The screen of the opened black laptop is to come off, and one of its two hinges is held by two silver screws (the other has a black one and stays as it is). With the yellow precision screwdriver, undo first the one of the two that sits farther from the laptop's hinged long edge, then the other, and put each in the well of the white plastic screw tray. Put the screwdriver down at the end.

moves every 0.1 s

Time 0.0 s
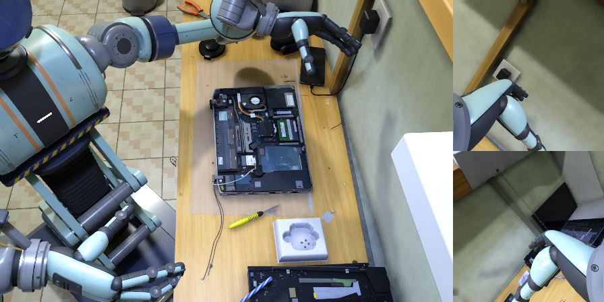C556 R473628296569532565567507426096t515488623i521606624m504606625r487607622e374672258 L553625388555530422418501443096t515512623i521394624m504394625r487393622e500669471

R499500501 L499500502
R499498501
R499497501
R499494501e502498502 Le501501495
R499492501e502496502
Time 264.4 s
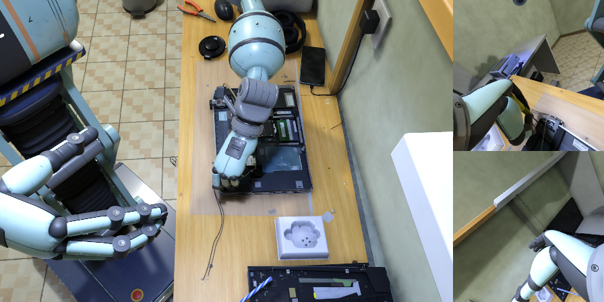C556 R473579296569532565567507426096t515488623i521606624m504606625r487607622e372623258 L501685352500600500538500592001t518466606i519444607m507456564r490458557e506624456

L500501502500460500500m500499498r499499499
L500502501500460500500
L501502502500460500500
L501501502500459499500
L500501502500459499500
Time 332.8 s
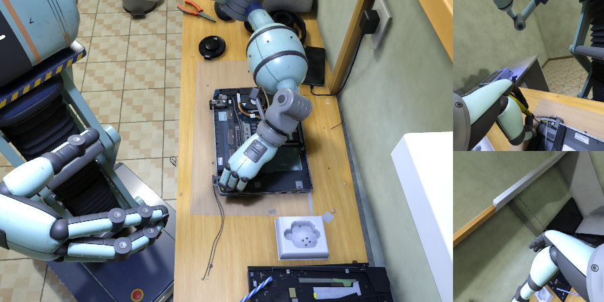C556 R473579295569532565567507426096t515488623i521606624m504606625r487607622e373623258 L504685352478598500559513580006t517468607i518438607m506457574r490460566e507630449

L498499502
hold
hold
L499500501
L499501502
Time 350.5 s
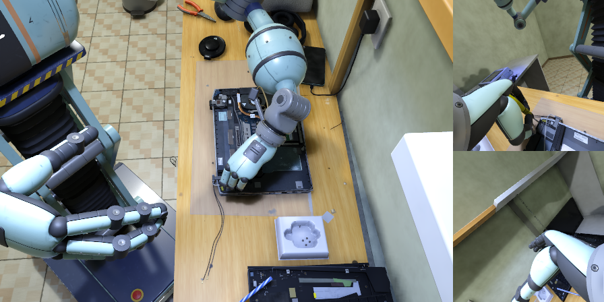C556 R473579296569532565567507426096t515488623i521606624m504606625r487607622e373623258 L504685352478598501559513580000t518466606i519445608m507456569r490460561e507630448

L497501501500500498500m500500497r500500497
L493501501500500492500
L490501501500500487500m500500497r500499497
L489501502500500486500
L491501502500494488500m500500497
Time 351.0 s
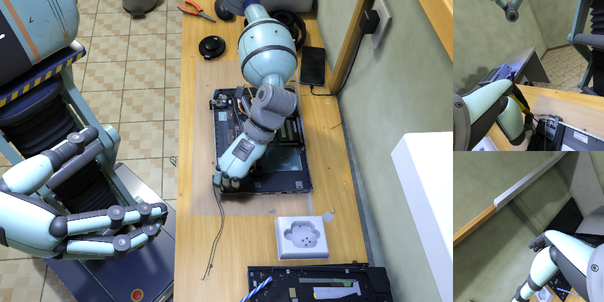C556 R473579296569532565567507426096t515488623i521606624m504606625r487607622e373623258 L502685352494600500560503580000t518466606i519445608m507456565r490459557e507627451

L496502501501478493500m500499498r500499499
L499502501501465498500
L501502502500460500500
L501502502499459500500m500500499r500498499
L500501502499460500500
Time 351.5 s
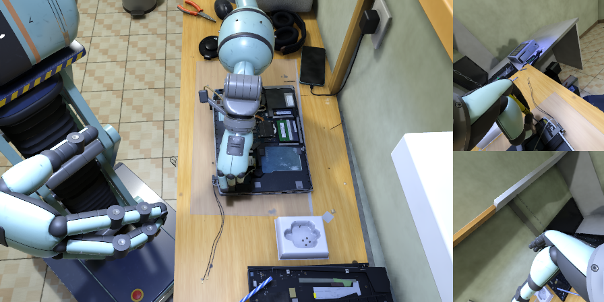C556 R473579296569532565567507426096t515488623i521606624m504606625r487607622e373623258 L502685352500600501513499599001t518466606i519444607m507455563r490458556e504625459

L501501502500460500500
L501502502500459500500
L501502502500459500500
L500502503500459499500
L500501503500459499500
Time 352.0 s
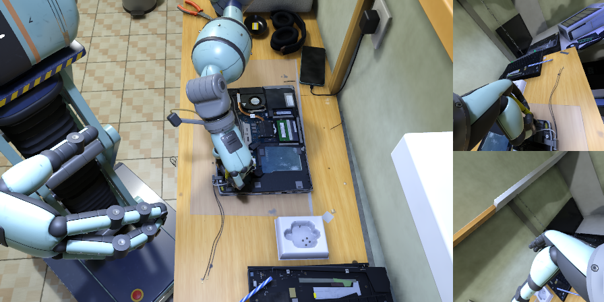C556 R473579296569532565567507426096t515488623i521606624m504606625r487607622e373623258 L502685353500600500435499576001t518466606i519444608m507455563r490456555e501636455

L500501503500460499500
L500501503500460499500
L500502503500460500500
L499502504497468499500
L496501507493484496500
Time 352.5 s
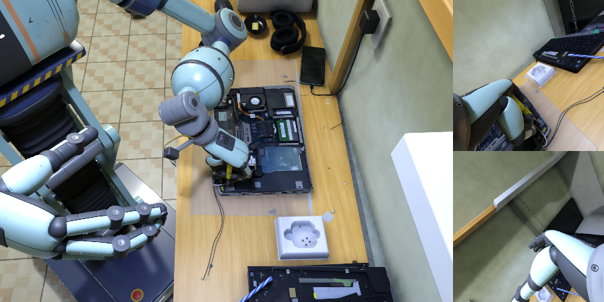C556 R473579296569532565567507426096t515488623i521606624m504606625r487607622e373623258 L503685354500600498401500516001t518466606i519444608m507455563r490456555e496652440

L495502509490496493500
L495502509488499493500
L496502508490500495500t500497499i501503498
L497502504495500497500t499500500i500501500
L499501502t500501500i500499500
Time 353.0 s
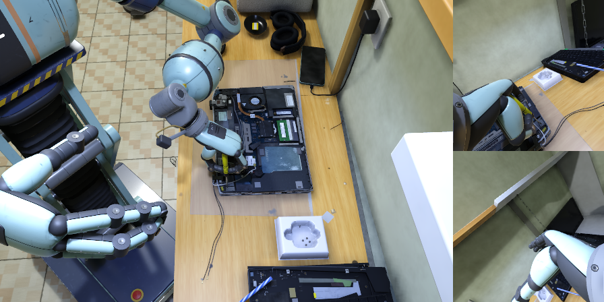C556 R473579296569532565567507426096t515488623i521606624m504606625r487607622e373623258 L501685357510598481401512511001t518466606i519444608m507455563r490456555e492652450

Lt500501500
Lt500501500i500498500
L499501501t500502500
Lt500504501i499497500
Lt500504500
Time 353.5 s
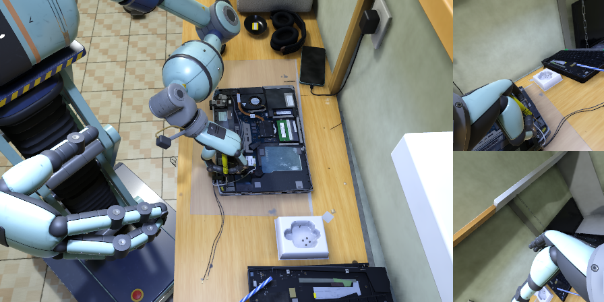C556 R473579296569532565567507426096t515488623i521606624m504606625r487607622e373623258 L501685357510598481401512511005t518469606i518442608m507455563r490456555e492652450

L499500501t500501500
L499498501t500499499
L499497501t500497500
Lt500498500
Li500498500m500501503r500501502
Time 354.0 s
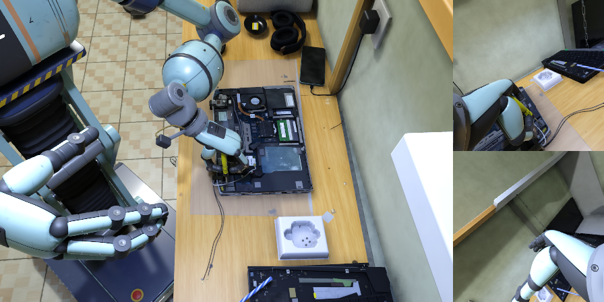C556 R473579296569532565567507426096t515488623i521606624m504606625r487607622e373623258 L501685357510598481401512511006t518469606i518440608m507455563r490456555e492652449

Lm500501506r500501505
Lm500502507r500501505
Lm499500506r500501505
L500499501500499500500m499500506r500501505
L501499501500509499500r500501504
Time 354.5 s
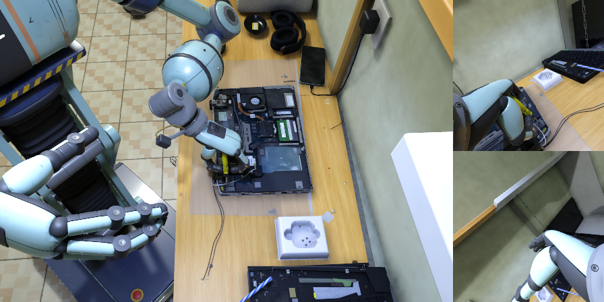C556 R473579296569532565567507426096t515488623i521606624m504606625r487607622e373623258 L501684357510598481401512510005t518468606i518438608m506457571r490458562e492652449

L503499500500527499500r500502504
L504500501500539500500r500501502e511460537
L504500501500543501500e509458534
L504500500500543501500
L503499499499538500500
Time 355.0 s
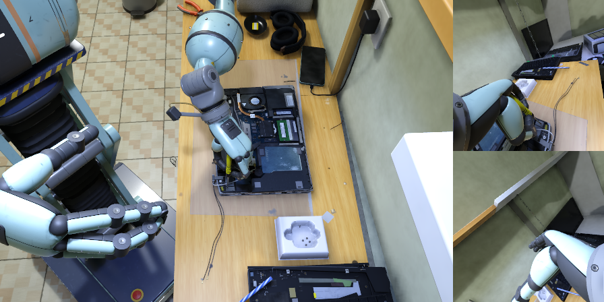C556 R473579296569532565567507426096t515488623i521606624m504606625r487607622e372623258 L503685356496598480430511570005t518468606i518438608m506457574r490460566e497632467

L503499499499533500500
L502499499500530501500
L502498499499527501500
L501499499499525500500
L500499498500524500500
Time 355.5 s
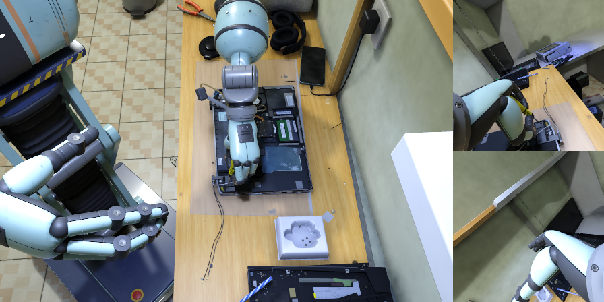C556 R473579296569532565567507426096t515488623i521606624m504606625r487607622e372623258 L504685355486598485478512597005t518468606i518438608m506457574r490460566e501620468

L500499497500525500500
L499499497499527500500
L498498497499528500500
L498498497500530500500e508524467
L498498496500537500500
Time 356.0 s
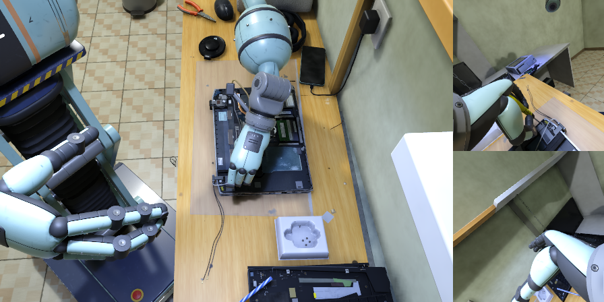C556 R473579296569532565567507426096t515488623i521606624m504606625r487607622e372623258 L505684353481598493528512595005t518468606i518438608m506457574r490460566e505624459

L497499497500538501500
L498497498499523500500
hold
hold
hold
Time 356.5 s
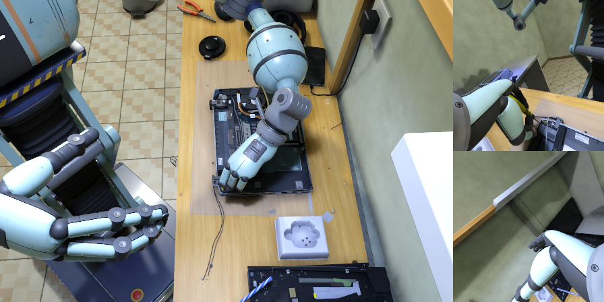C556 R473579296569532565567507426096t515488623i521606624m504606625r487607622e373623258 L504684352479598500559513580005t518468606i518438608m506457574r490460566e507629449

hold
hold
L499501500
L499501501
L499501502
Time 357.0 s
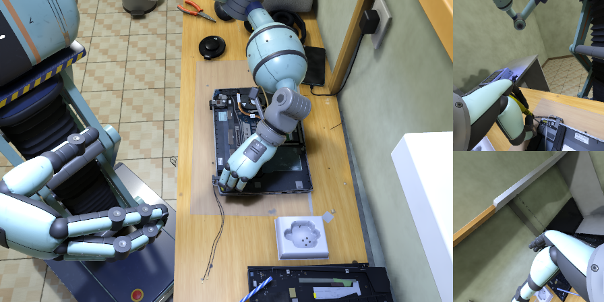C556 R473579296569532565567507426096t515488623i521606624m504606625r487607622e373623258 L504685352479598500559513580005t518468606i518438608m506457574r490460566e507629449

L499501502t500499500i500501500
Lt499495500i500505500
hold
L499500500t500501500i501505500
Li501505500
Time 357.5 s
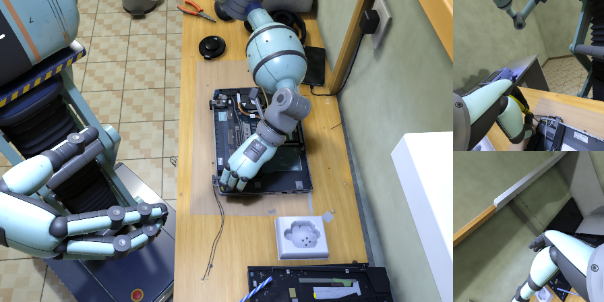C556 R473579296569532565567507426096t515488623i521606624m504606625r487607622e373623258 L504685352479598500559513580001t517466607i518442608m506457574r490460566e507629449

Li500505500
Li500501500
Lt500497498i500501498r500500499
L499501501t500494498i501503497m500500497r500500497
Lt500493498i501505497
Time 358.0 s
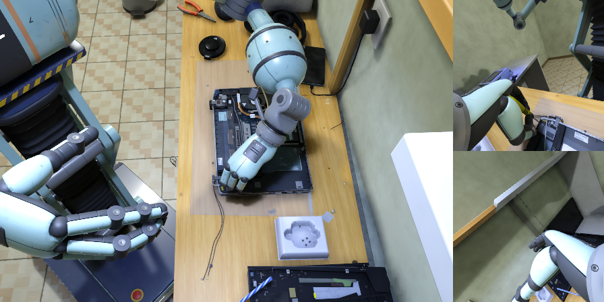C556 R473579296569532565567507426096t515488623i521606624m504606625r487607622e373623258 L504685352479598500559513580001t518467606i519445607m506457573r490460565e507630449

L499501501m500500497r500500497
Li501506498m500500497r500500497
Li501506497m500500497
Lm500500497r500500497
L498501501t501494497m500500497r500499497
L495501501501500495500
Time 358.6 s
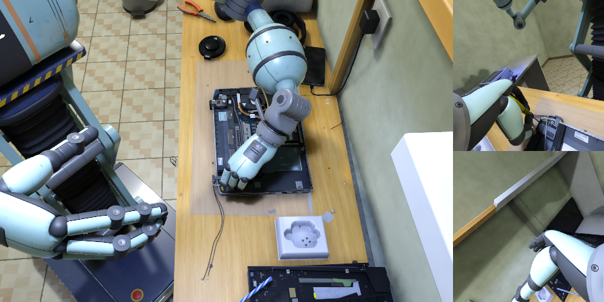C556 R473579296569532565567507426096t515488623i521606624m504606625r487607622e373623258 L504685352479598500559513580000t518466606i519445608m506457568r490459559e507630448

L491501501501500489500m500500497r500499498
L489501502500499486500
L489501502500497486500m500499497r500499498
L493502501501485491500
L499502501501469497500
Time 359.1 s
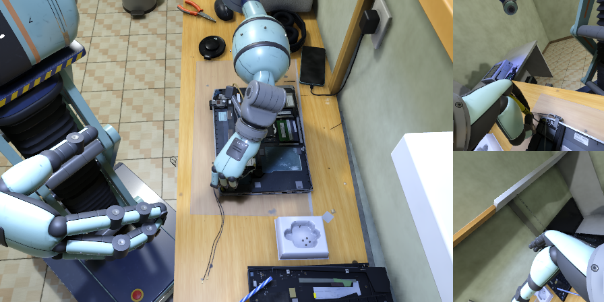C556 R473579296569532565567507426096t515488623i521606624m504606625r487607622e373623258 L501685352500600501552499585000t518466606i519445608m506456564r490458556e507626453

L501502502500461500500
L500502502500460500500
L500501502500460500500
L501502502499459500500
L501502502499459500500
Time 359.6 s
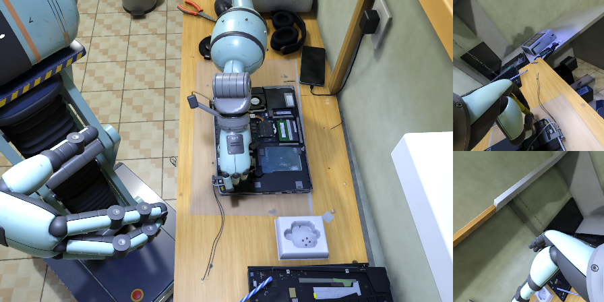C556 R473579296569532565567507426096t515488623i521606624m504606625r487607622e373623258 L502685352500600501489499599001t518466606i519445608m506456563r490458556e503627460

L500502502500460500500
L500502502500460499500
L500502502500459499500
L501501502500459500500
L501501503500459500500
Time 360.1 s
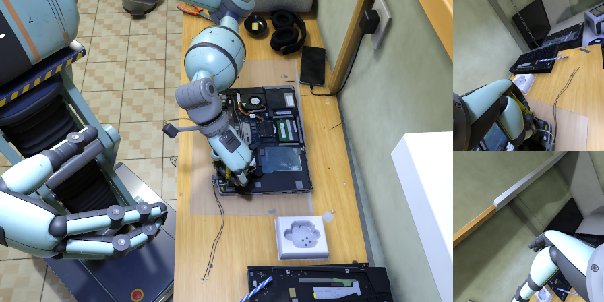C556 R473579296569532565567507426096t515488623i521606624m504606625r487607622e373623258 L503685353499600500419499558001t518466606i519445608m506456563r490458556e500641451

L500501503500460499500
L499501502500464499500
L499501501500478499500
L499501501501492499500
hold
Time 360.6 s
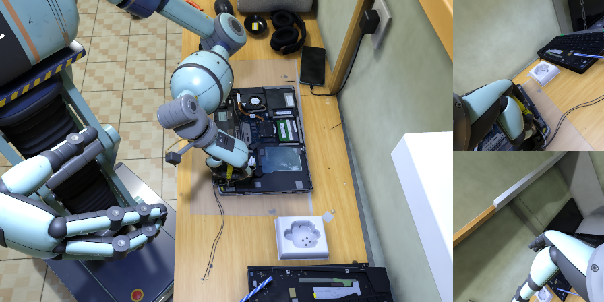C556 R473579296569532565567507426096t515488623i521606624m504606625r487607622e373623258 L503685354499600500401499512001t518466606i519445608m506456563r490458556e496652438

hold
L500500501500498500500t500493497i501507496m500499500r500499500
L500500501500497500500t501490495i502510494
L500500501500497500500
L499499501500497499500
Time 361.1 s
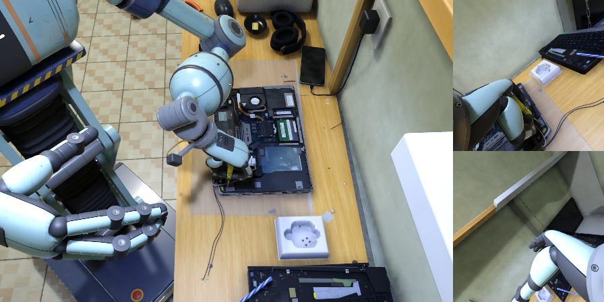C556 R473579296569532565567507426096t515488623i521606624m504606625r487607622e373623258 L503685354499600500400499509001t518466606i521445608m506455563r490457556e496653437

hold
L499498501
hold
L499497500
L499497500
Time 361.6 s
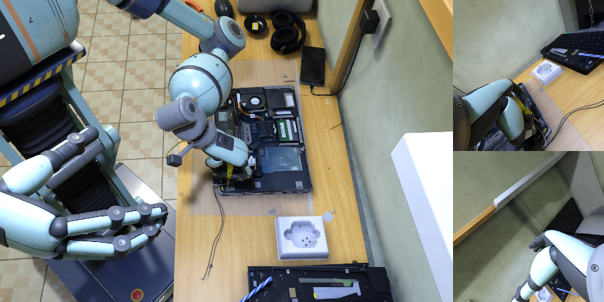C556 R473579296569532565567507426096t515488623i521606624m504606625r487607622e373623258 L503684354500600500400500507001t518466606i521445608m506455563r490457556e495653436

L499497501
L499497501
L499496501
L499496501
L499496501
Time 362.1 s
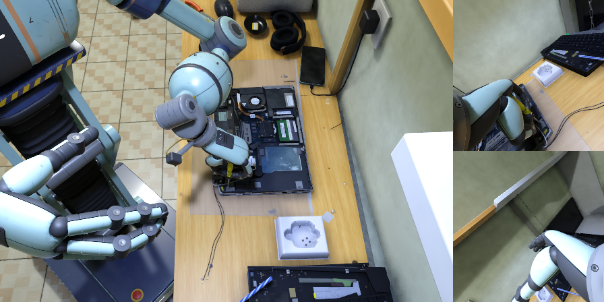C556 R473579296569532565567507426096t515488623i521606624m504606625r487607622e373623258 L503683354500600500400500507001t518466606i521445608m506455563r490457556e496653436

L499496501
L499496501
L499497501
hold
hold
hold
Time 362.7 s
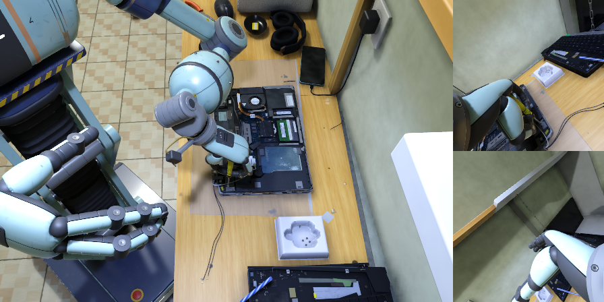C556 R473579296569532565567507426096t515488623i521606624m504606625r487607622e373623258 L503681354500600500400500507001t518466606i521445608m506455563r490457556e496652435

L499497501499499500500
L501495500
L504494500497500500500
L507492499495500500500
L512492498493499500500
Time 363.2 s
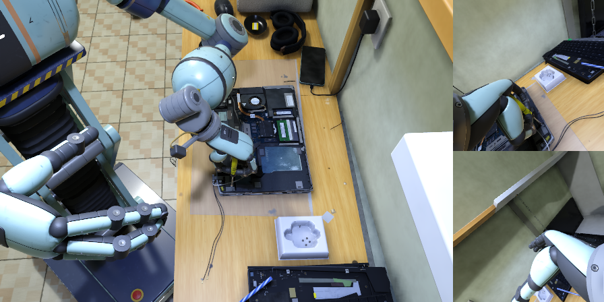C556 R473579296569532565567507426096t515488623i521606624m504606625r487607622e373623258 L506678353499600494400500506001t518466606i521445608m506455563r490457556e497652437

L518493496490498500500
L523496496486498500500
L527499495484498500500
L529501495483498500500t502490494m500500499e499495516
L530502494482498500500e498496514
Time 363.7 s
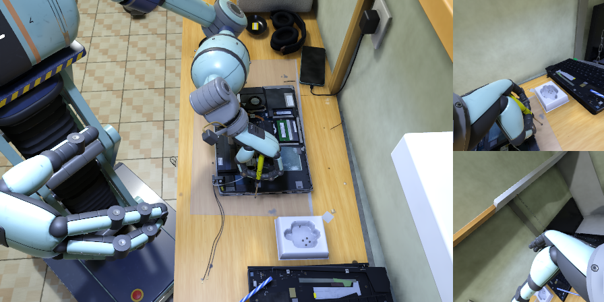C556 R473579296569532565567507426096t515488623i521606624m504606625r487607622e373623258 L521678349500594467400500502001t518465606i521445608m506455563r490457556e496649447

L530503493482498500500e496500510
L530504493483498500500e495503506
L529506493484498500500e495505501
L527508493484497500500e495508497
L524510493486497499500
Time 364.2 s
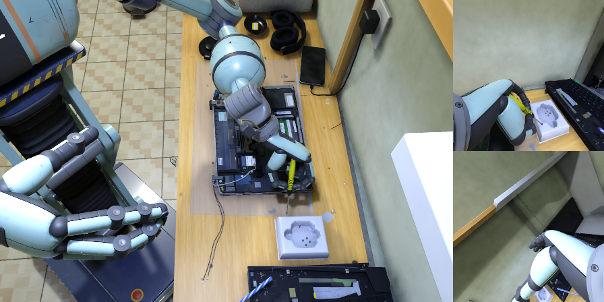C556 R473579296569532565567507426096t515488623i521606624m504606625r487607622e373623258 L537681343501580440400500498001t519465606i521445608m506455562r490457556e493648454

L522512494488498499500
L518510495490499500500
L513509497493499500500
L508506498495499500500
L504504499
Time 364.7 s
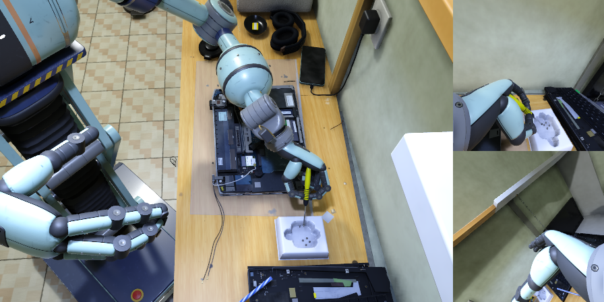C556 R473579296569532565567507426096t515488623i521606624m504606625r487607622e373623258 L545686340502571430400499496001t519465606i521445608m506455562r490457556e490653453

hold
hold
hold
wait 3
L499502501
L499505502
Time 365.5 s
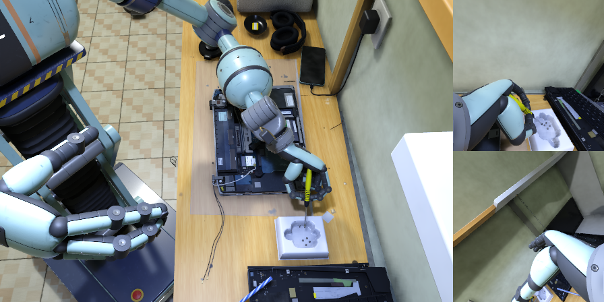C556 R473579296569532565567507426096t515488623i521606624m504606625r487607622e373623258 L546687340502571430400499496001t519465606i521445608m506455562r490457556e490653452

L499507503
L499507503t503490495
L499505502
L498501502
L498498504
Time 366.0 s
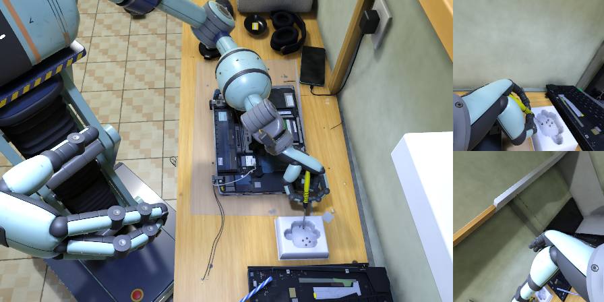C556 R473579296569532565567507426096t515488623i521606624m504606625r487607622e373623258 L545690340502571430400499496001t520466606i521445608m506455562r490457556e489654453

L499496506
L499495508
L498495509
L498495509
L499495509
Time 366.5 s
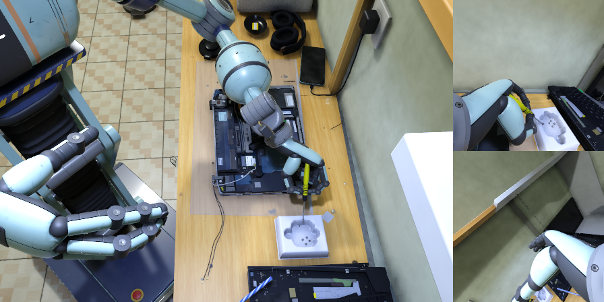C556 R473579296569532565567507426096t515488623i521606624m504606625r487607622e373623258 L545687344502571430400499496001t520466606i521445608m506455562r490457556e489652456

L499493508
L498492506
L498494504
L499497503
L499498502
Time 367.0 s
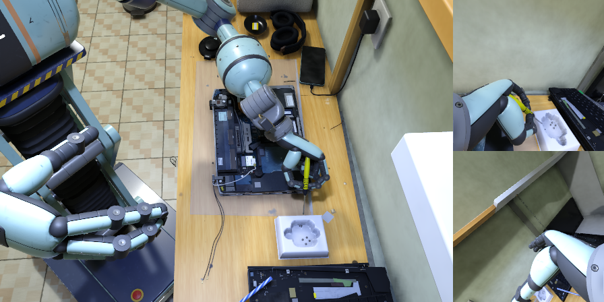C556 R473579296569532565567507426096t515488623i521606624m504606625r487607622e373623258 L545685346502571430400499496001t520466606i521445608m506455562r490457556e489650459

hold
L499499502
hold
hold
hold
L498499501501501499500
